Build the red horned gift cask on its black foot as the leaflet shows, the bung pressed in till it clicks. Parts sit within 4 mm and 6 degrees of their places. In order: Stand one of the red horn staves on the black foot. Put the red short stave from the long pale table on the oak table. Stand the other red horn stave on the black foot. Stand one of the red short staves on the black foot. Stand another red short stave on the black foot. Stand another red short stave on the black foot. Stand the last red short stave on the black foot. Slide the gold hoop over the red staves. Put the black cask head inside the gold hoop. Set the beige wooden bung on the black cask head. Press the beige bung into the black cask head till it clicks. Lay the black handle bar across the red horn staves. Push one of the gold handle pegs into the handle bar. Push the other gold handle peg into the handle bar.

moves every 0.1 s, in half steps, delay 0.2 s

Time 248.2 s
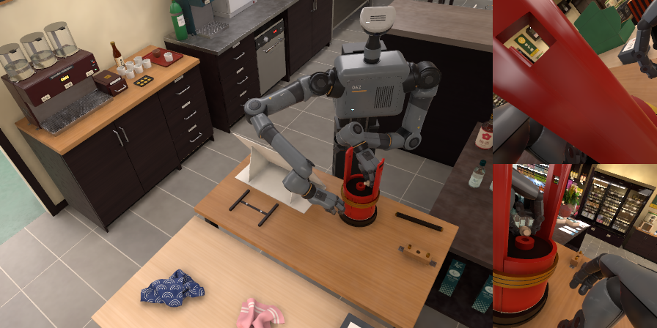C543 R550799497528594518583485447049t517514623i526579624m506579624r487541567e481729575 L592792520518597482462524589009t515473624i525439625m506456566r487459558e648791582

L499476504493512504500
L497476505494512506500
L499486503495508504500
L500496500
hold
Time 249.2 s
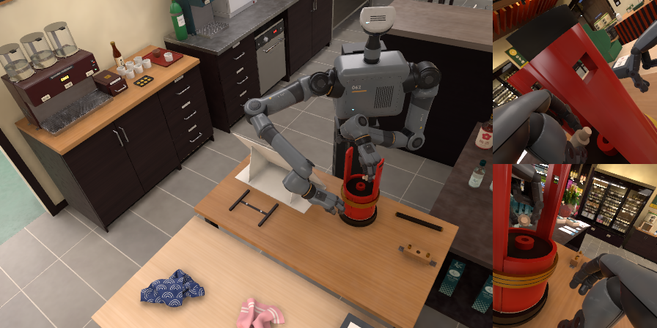C543 R550799497528594518583485447049t517514623i526579624m506579624r487541567e481729575 L589785521510597476477526594009t516472623i525438625m506456563r487458557e651791581

L482490508509532501500
L483490505509532501500
L486490502511532501500
L487490500511532501500
L490490495509532501500
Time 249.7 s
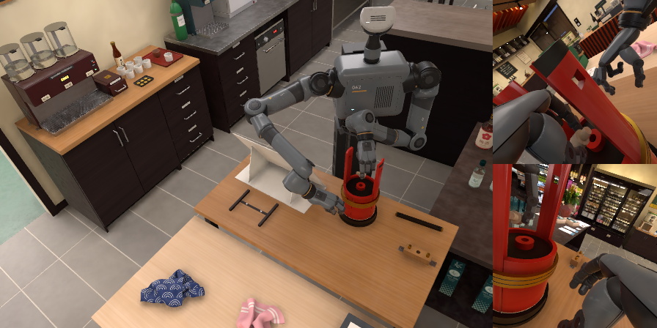C543 R550799497528594518583485447049t517514623i526579624m506579624r487541567e481729575 L584783524503598483506517598009t516472623i525438625m506456563r487458557e653791581

L491490490509532501500
L494490487509530501500e507496481
L496490487509530501500e515492468
L497490484509532501500e522486457
L497490484509530501500e524484457
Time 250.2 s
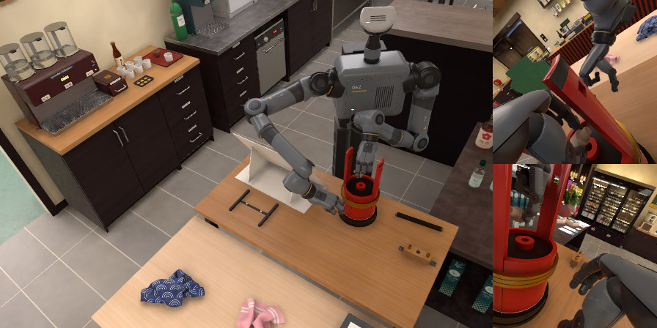C543 R550799497528594518583485447049t517514623i526579624m506579624r487541567e481729575 L581780522498600491533509594009t516472623i525438625m506456563r487458557e654791578

L499494490506518500500t504489497m500499500r500499499e514490472
L499498498503506501500
hold
hold
hold
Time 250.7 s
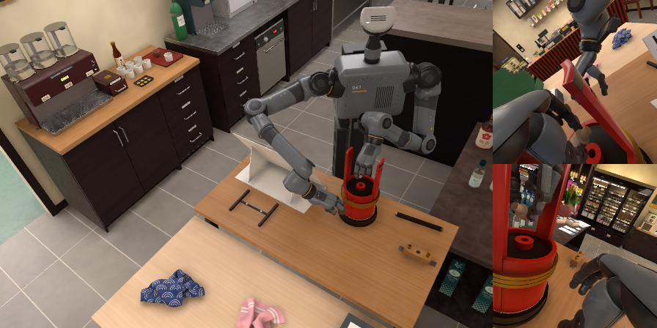C543 R550799497528594518583485447049t517514623i526579624m506579624r487540567e481729575 L580779519496600498551503586009t516472623i525438625m506455563r486457556e658788569

hold
L502502499
L502502499
hold
hold
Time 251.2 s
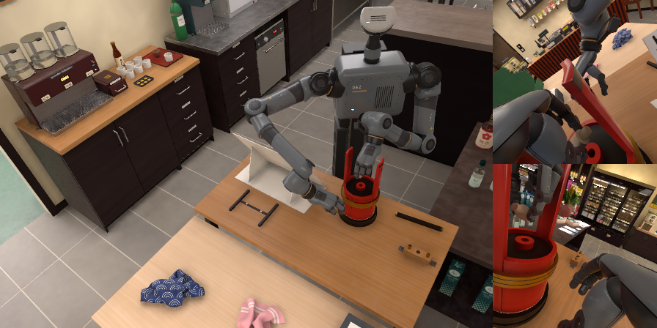C543 R550799497528594518583485447049t517514623i526579624m506579624r487540567e481729575 L580779519496600498551504586009t517472623i525438625m506455563r486457556e659788570

Le515492481
Le541476451
Le558460431
Le561450428
Le556442430
L499500503e552436433
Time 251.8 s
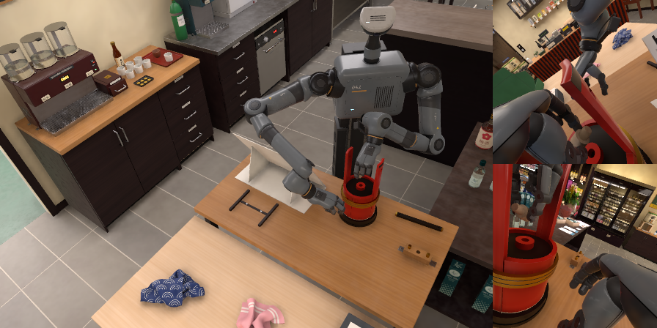C543 R550799497528594518583485447049t517514623i526579624m506579624r487540567e481729575 L580779519496600498551504586009t517472623i525438625m506455563r486457556e667783560

L499500503502502499500e547428437
L501500502e542420441
Le537416444
Le527422454
hold
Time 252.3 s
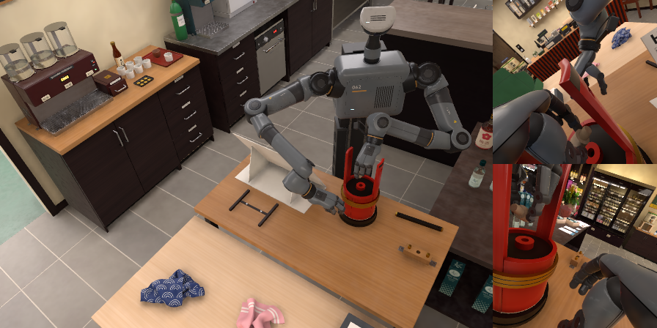C543 R550799497528594518583485447049t517514623i526579624m506579624r487541567e481729575 L580779519497600498551503586009t517472623i525438625m506455563r486457556e680764542

Le505486494
hold
hold
hold
L495486489
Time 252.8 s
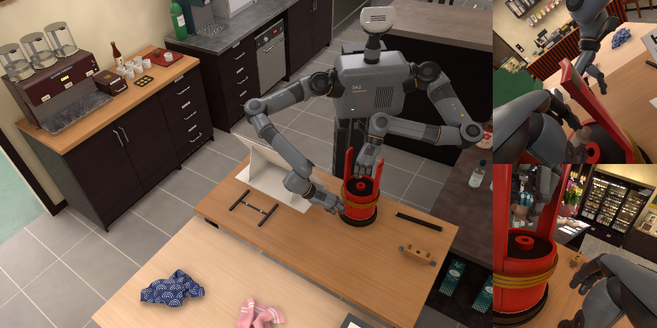C543 R550799497528594518583485447049t517514623i526579624m506579624r487541567e481729575 L581779519497600498551503586009t517472623i525438625m506455563r486457556e684754536

L486468477
L482454470
L478444465
L476430457
L474416451499502504500
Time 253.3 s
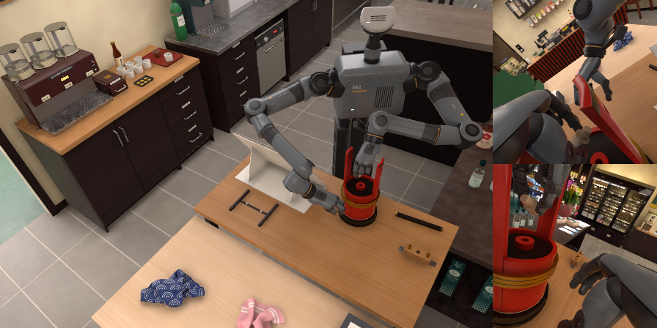C543 R550799497528594518583485447049t517514623i526579624m506579624r487540567e481729575 L578773515497600498552503586009t517472623i525438625m506455563r486457556e681751533

L478410448498512515500
L481412447498524528500e513478496
L489416445498528532500
L495422445496530533500
L502440445494532533500
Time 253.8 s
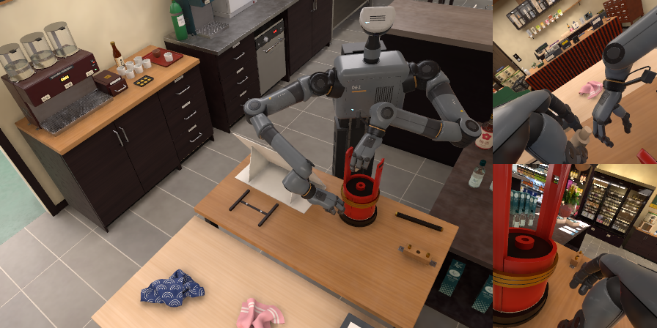C543 R550799497528594518583485447049t517514623i526579624m506579624r487541567e481729575 L571753503489599499557507582009t517472623i525438625m506455563r486457556e676743528

L510464445491530532500
L526506450487528527500t502490498i499511496
L542548460481526521500
L548578472481518512500
L548594485480512504500
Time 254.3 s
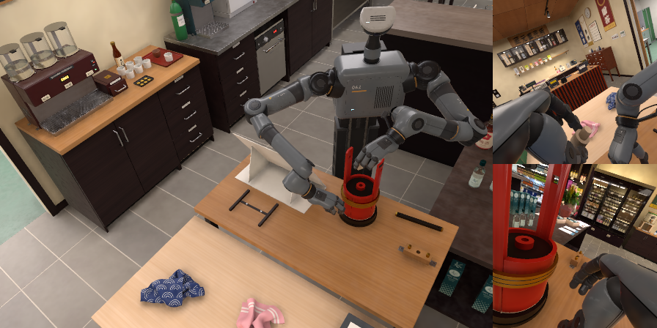C543 R550799497528594518583485447049t517514623i526579624m506579624r487541567e481729575 L571737488460592501572531562009t517472623i525438625m506455563r486457556e683746532

L542602495482508495500
L540602500482504491500
L536604501482500489500
L536604501483500486500
L537604503483500485500
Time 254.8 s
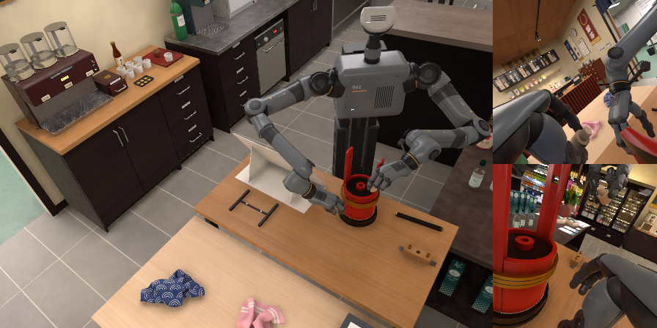C543 R550799497528594518583485447049t517514623i526579624m506579624r487540567e481729575 L584763482456589490579544543010t516473624i525439625m506455563r486457556e695758545

L535604504483498485500
L531606505484498482500
L529604506483496480500
L526604504482496476500
L524604503481496474500
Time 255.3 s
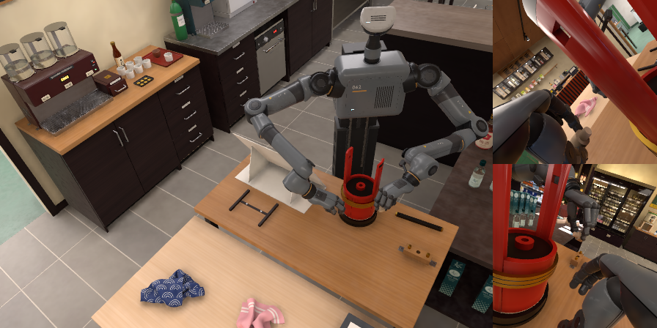C543 R551799497528594518583485447049t517514623i526579624m506579624r487541567e481729575 L593790482468591475584540537010t516473624i525439625m506455563r486457556e700765557

L519596500481494474500
L513584500483494474500
L508568498484496476500
L503554495486496477500
L501532497491496486500
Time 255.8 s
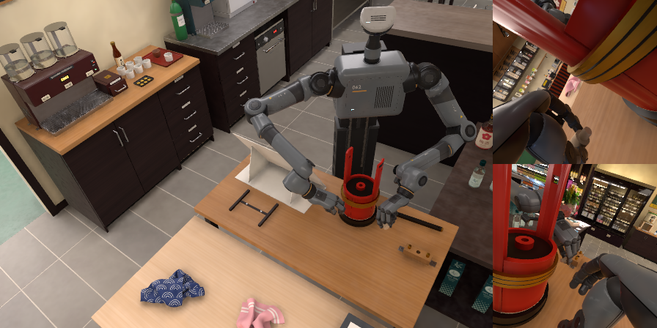C543 R551799497528594518583485447049t517514623i526579624m506579624r487541567e481729575 L601820483493590458591524535010t516473624i525439625m506455563r486457556e695776567

hold
hold
L500498500500500500500
L500500500
L500510500
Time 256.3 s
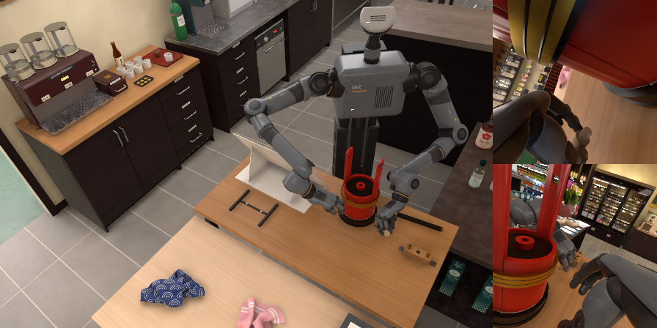C543 R550799497528594518583485447049t517514623i526579624m506579624r487541567e481729575 L602827482503588452592516536010t516473624i525439625m506455563r486457556e690780570

L502518499
L502522499
L502522499
L504520499
L502516499
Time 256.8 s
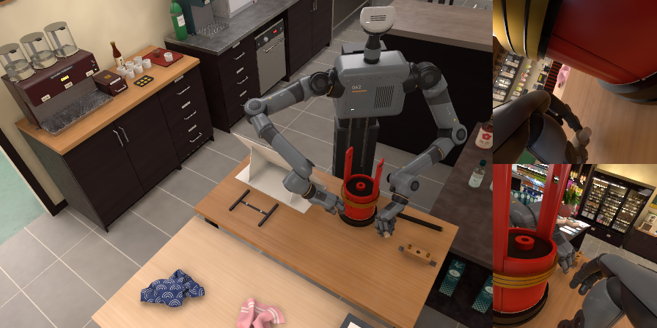C543 R550799497528594518583485447049t517514623i526579624m506579624r487541567e481729575 L602830482503588452592516536010t516473624i525439625m506455563r486457556e689781570

L500510500
L500504500
hold
hold
Lt502494499i500505499
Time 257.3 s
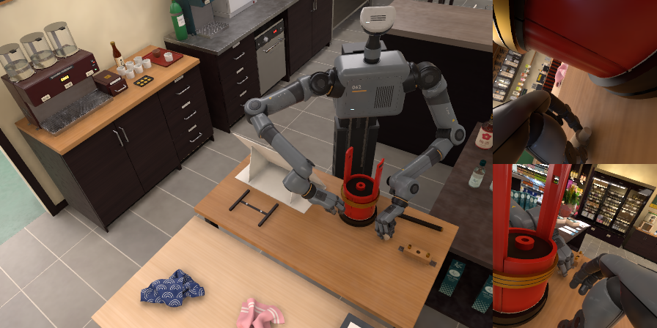C543 R550799497528594518583485447049t517514623i526579624m506579624r487541567e481729575 L603834482503588452592516536010t516473623i525439625m506455563r486457556e688782571

Lt501500500i500501500
Lt500501500i500499500
Lt500502500i500499500
Lt500503500i500498500
Lt500504500i500498499
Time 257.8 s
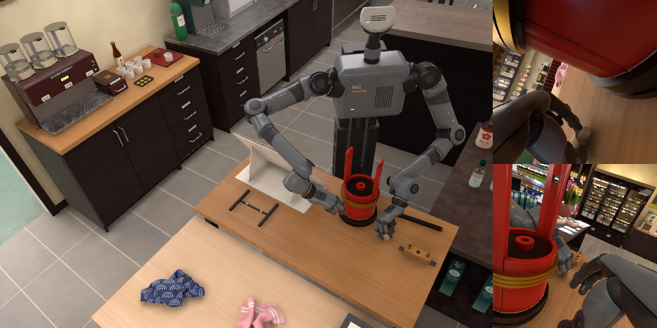C543 R550799497528594518583485447049t517514623i526579624m506579624r487541567e481729575 L603834482503588452592516536011t515474623i525437625m506455563r486457556e688782571

Lt501507500i501493499m500501504r500502504
Lt502508500i501494500m500502507r500503506
Lm500501508r500503507
Lt503506501m500500506r500501506
Li500499500m500499505r500500504
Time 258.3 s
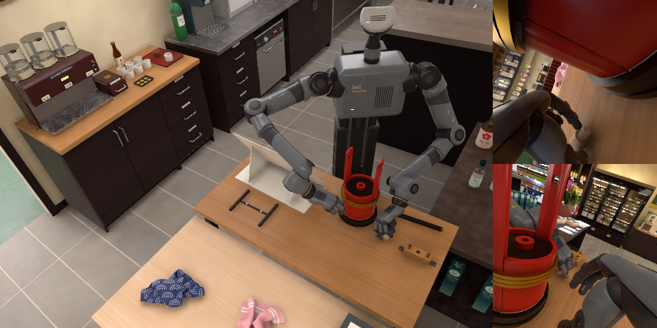C543 R550799497528594518583485447049t517514623i526579624m506579624r487541567e481729575 L603834481503588452592516536018t515478623i526431625m506457568r487459561e688782571

Lt503505501
Lm500500502r500500501
Lt503504501r500500501
hold
L502502499509500501500
L503500497524500503500t503504501
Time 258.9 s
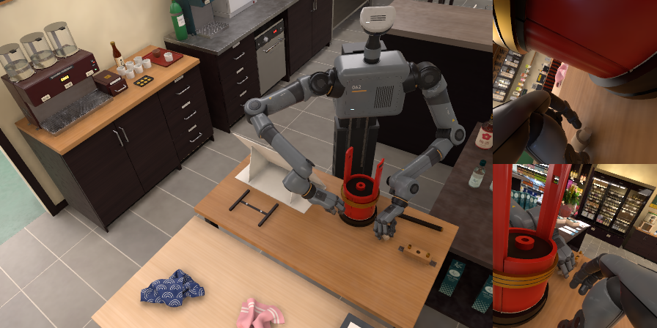C543 R550799497528594518583485447049t517514623i526579624m506579624r487541567e481729575 L602834481503587452592516535021t516480623i526429625m506456575r487460566e688782571

L504500492535500506500
L504500492540500506500
L504502492540500506500t502502500
L502502493538500507500t501501500
L502502493538500507500
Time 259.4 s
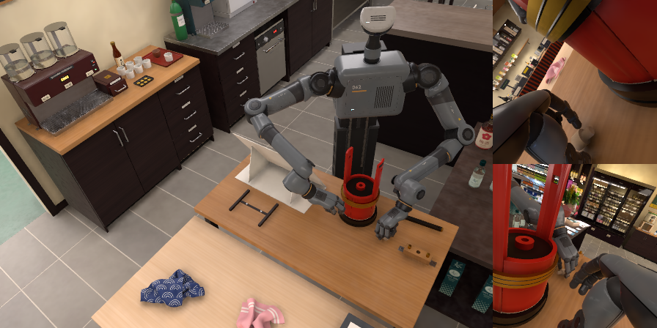C543 R550799497528594518583485447049t517514623i526579624m506579624r487541567e481729575 L603834481500597476592509539022t518481624i526429625m506456575r487460567e691774560

L500502494538500507500
L500502492537500505500t500500501
L501500491539500504500t499499500
L502500493540500506500
L500502494538500507500t499498499
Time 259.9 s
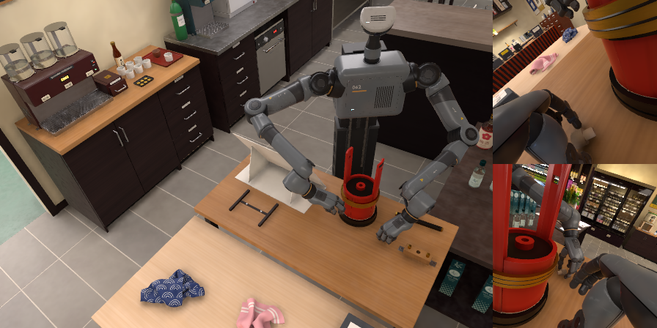C543 R550799497528594518583485447049t517514623i526579624m506579624r487541567e481729575 L603835480495599512591499541022t518482624i526429625m506456575r487460567e688766547

L500502492537498505500t499497499
L501502491537498505500t499498500
L500502494529500506500
hold
hold
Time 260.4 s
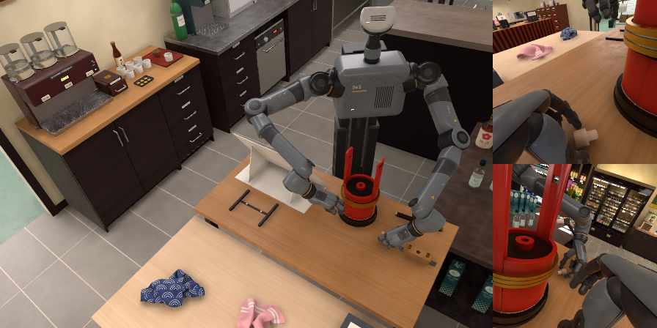C543 R550799497528594518583485447049t517514623i526579624m506579624r487541567e481729575 L603835479490588546591490540019t517479624i526429625m506456575r487460567e674762538

hold
hold
hold
L501502502502490499500
L501502504502482499500
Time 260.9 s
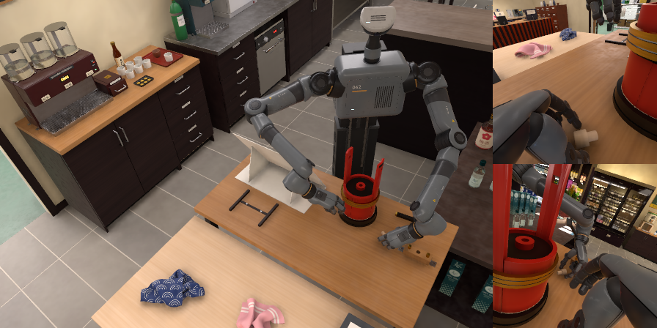C543 R551799497528594518583485447049t517514623i526579624m506579624r487541567e481729575 L603835479489587549591489539019t517478624i526429625m506456575r487460567e670761537

L501500504502486499500
hold
hold
hold
hold
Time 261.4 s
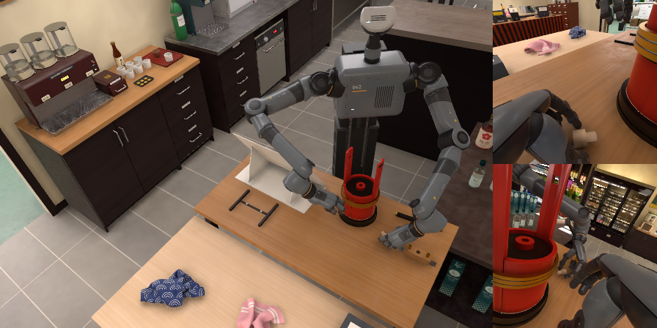C543 R551799497528594518583485447049t517514623i526579624m506579624r487541567e481729575 L604835480485586549587488547019t517478624i526429625m506456575r487460567e674763539

hold
hold
L498500501
L498500501
hold
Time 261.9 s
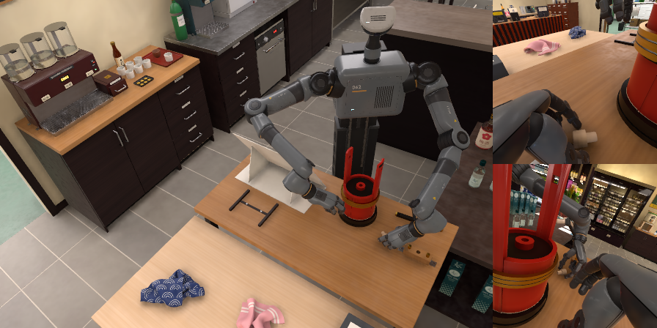C543 R550799497528594518583485447049t517514623i526579624m506579624r487541567e481729575 L603835480485586549587488547019t517478624i526430625m506456575r487460567e674763539

hold
Lt500494500i500504500
hold
Lt500494500i500504500
Lt500495500i500504500
Lt500495500i500504500
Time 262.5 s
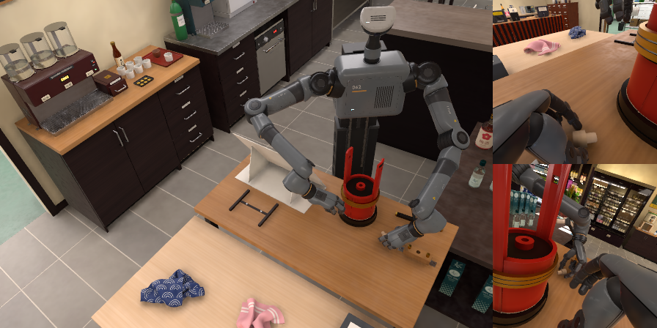C543 R550799497528594518583485447049t517514623i526579624m506579624r487541567e481729575 L603835480485586549587488547013t517473624i525433625m506456575r487460567e674763539

Lt500495499i500504500
Lt500496499i500502499
Lt501492498i500507498m500500498r500500498
Lt501492498i499508498m500500497r500500497
Lt501495499i500505499m500500497
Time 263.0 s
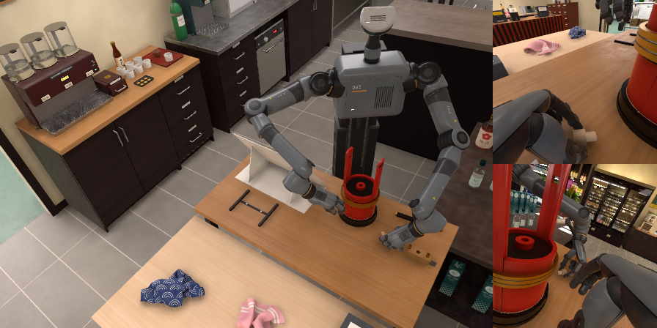C543 R550799497528594518583485447049t517514623i526579624m506579624r487541567e481729575 L603835480485586549587488547009t517470624i525435625m506456575r487460566e674763539

Lm500500497r500500497
Lm500500497r500500497
Lm500500497r500500497
hold
Lm500500497r500499498
L501492502
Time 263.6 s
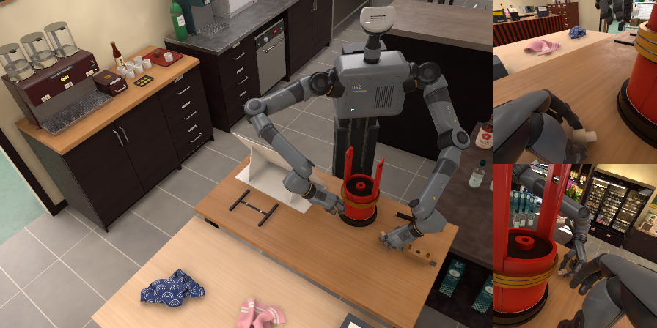C543 R550799497528594518583485447049t517514623i526579624m506579624r487541567e481729575 L603835480485586549587488547008t517470624i525435625m506456569r487460561e674763539

L501478502
L501462502498502501500
L502450506499502503500
L507440515495506510500
L516430524488516523500r500499500
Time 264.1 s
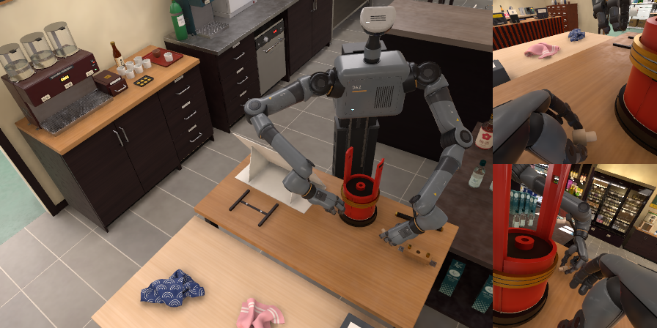C543 R550799497528594518583485447049t517514623i526579624m506579624r487541567e481729575 L603829480485586548588489546008t517470624i525435625m506456566r487459559e677762539

L523420533485520532500
L529412539482522535500t501494498i500506498r500499499
L533408546482520535500t501493498i499507498m500499498
L533406551482518535500t501491497i499508497r500500498
L533408552481518533500t501490497i499509497m500499498
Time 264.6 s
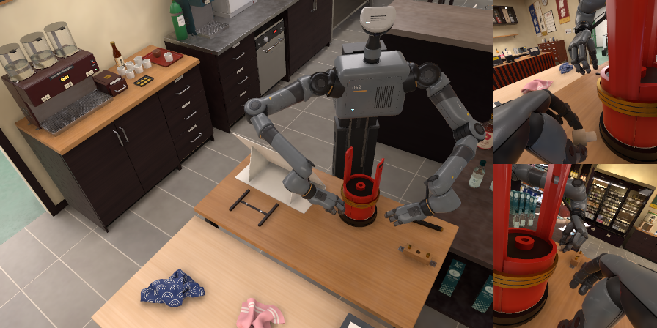C543 R550799497528594518583485447049t517514623i526579624m506579624r487541567e481729575 L608807488470587539593517532008t517470624i525436625m506456566r487458559e692762546

L534408554479518532500t502489497i499510497r500499499e552494553
L531410559477516532500m500500499r500499499e549496556
L529414564475514533500e541502563
L523422566472512532500
L515430567468512531500
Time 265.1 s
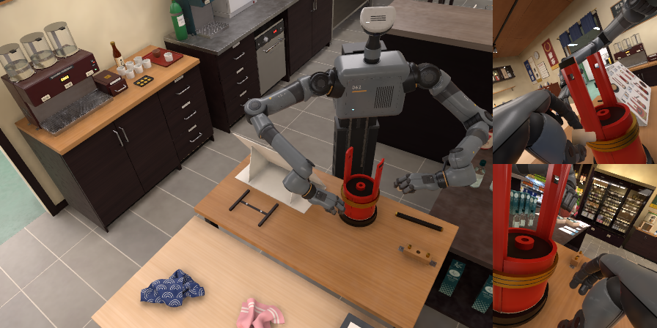C543 R550799497528594518583485447049t517514623i526579624m506579624r487541567e481729575 L616782502449582526586550511008t516469623i525436624m506455564r486457557e708761562

L502444566465510528500
L490460562461508523500
L478480555460508519500
L467496548459506515500
L455512537457502511500t503492498i499509497e490522537
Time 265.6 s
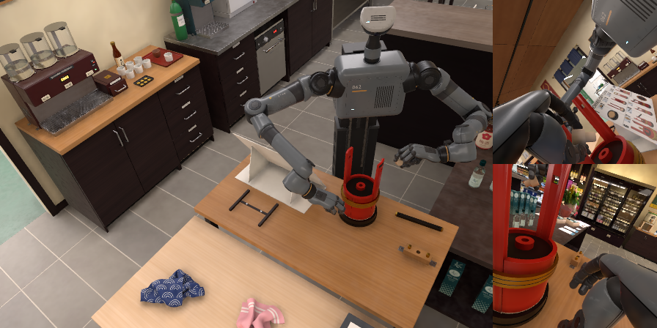C543 R551799497528594518583485447049t517514623i526579624m506579624r487540567e481729575 L617766519432573504571568483008t516469623i525436624m506455564r486457557e714765580

L446526529456500506500t503496499i499505498e489518526
L441536520454500502500i500505499m500500501r500501501e486520517
L438540511454496500500t502494499i499506499
L438542503455492495500t501492498i499507498
L440542496456490493500t501491498i499509497
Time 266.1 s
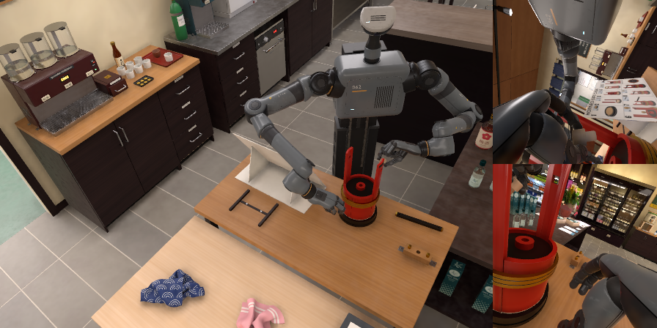C543 R550799497528594518583485447049t517514623i526579624m506579624r487541567e481729575 L603772527427564476567559454009t517470623i525435624m506455564r486457557e711771589

L444538488457488490500t501490498i499510497m500500499r500499499
L450532482460484487500t502489497i499510497
L457520478467484487500
L464512472476488491500
L476506476487494493500
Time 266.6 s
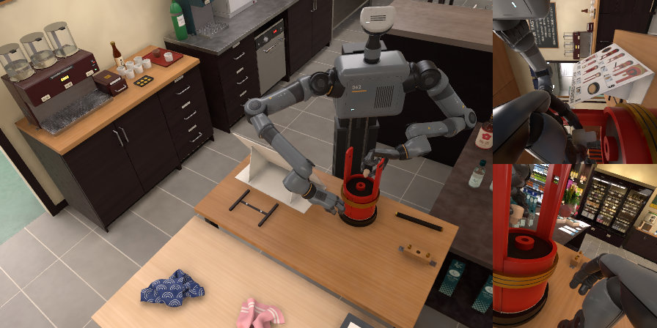C543 R550799497528594518583485447049t517514623i526579624m506579624r487540567e481729575 L589781524435555447575534443008t516470623i525436624m506455564r486457557e706776587

L490504488495496497500
Lt502492498i499509497
Lt502495499i499505499
Lt502496499i500504499m500500501r500501501
Lm500500502r500501502
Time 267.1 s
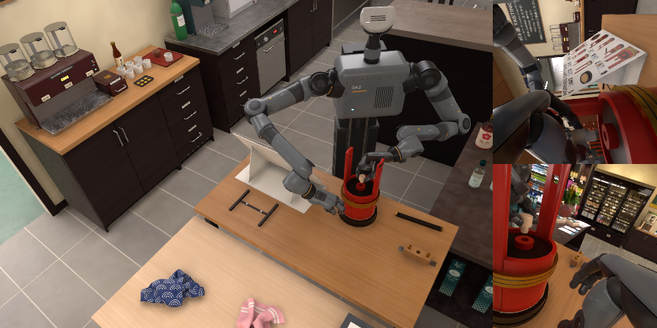C543 R550799497528594518583485447049t517514623i526579624m506579624r487541567e481729575 L583783519441551437580523444008t517470623i525436624m506455564r486457556e700780585

hold
L497504497503500495500m500501502
L497508497503500491500
L497510497503502491500
L496510495503502491500
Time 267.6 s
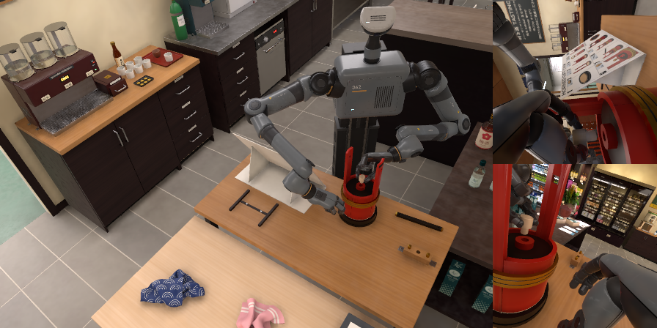C543 R550799497528594518583485447049t517514623i526579624m506579624r487541567e481729575 L583784519443553438580522444008t517470623i525435625m506456566r487458558e699780585

L497510497
L498508501
L501508502
L500506500
L497504499
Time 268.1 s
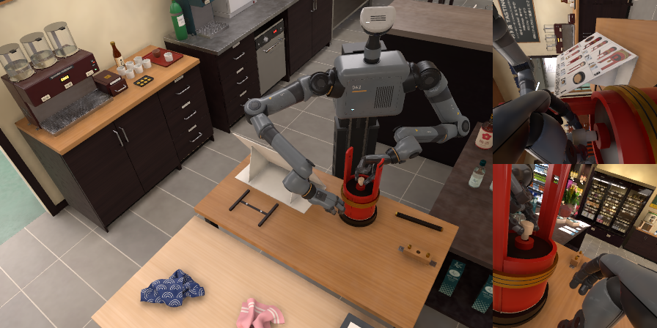C543 R550799497528594518583485447049t517514623i526579624m506579624r487541567e481729575 L582786518445557439581519444008t517470623i525435625m506456566r487458558e698780582

hold
L495502497
hold
L498502501498500507500
L503504503493500513500e509500522
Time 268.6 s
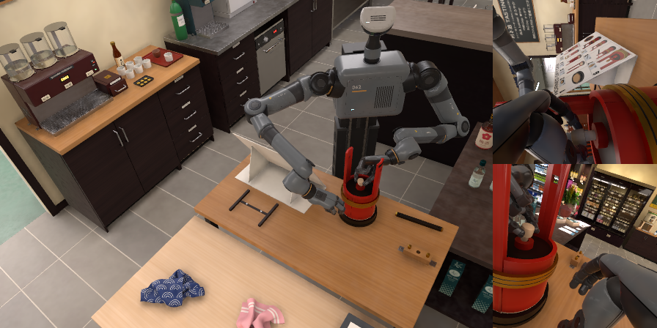C543 R550799497528594518583485447049t517514623i526579624m506579624r487540567e481729575 L581787518445557439581519444008t517470623i525435625m506456566r487458558e697781582

L508506504492500515500
L508506504493500513500
L504506501t501495499r500500501
L502508499t501494499i500506498
L500506500500500500500t501493499i499508498m500499499r500500499
